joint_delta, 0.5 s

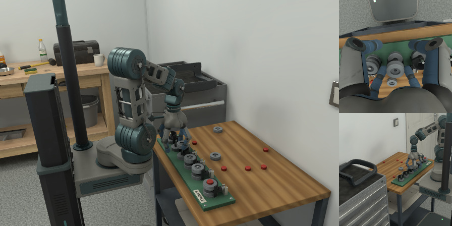R joints 65 -101 -10 138 -1 52 -2, 320 -10 92, 0 1 -100, 78 62 0, 77, tips 0 -52 158, 52 0 157, 0 44 158, -44 0 158. Torso joints 504. Base. Camera -38 -1086 714, 28 88 -39, 95 -31 -3

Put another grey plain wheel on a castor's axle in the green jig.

R560445541482505466491485t500499500i500500500m500487497r513500497 T499 B500500500
